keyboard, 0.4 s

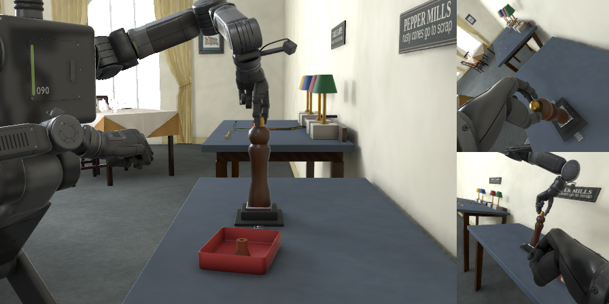R -203 190 1116, 22 75 62, 81 -50 32, 0, tips 21 44 80, 17 48 124, 6 43 75, -10 41 66, -22 39 60. L 75 100 1254, 0 100 0, -23 0 -97, 29, tips 15 -25 125, 24 -69 125, 6 -68 126, -10 -40 66, -21 -39 59. Base. Camera 355, 0 14 99, 100 1 0

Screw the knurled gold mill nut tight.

L> x24 thumb 0 -2 -1 index 0 9 0 middle 0 10 0
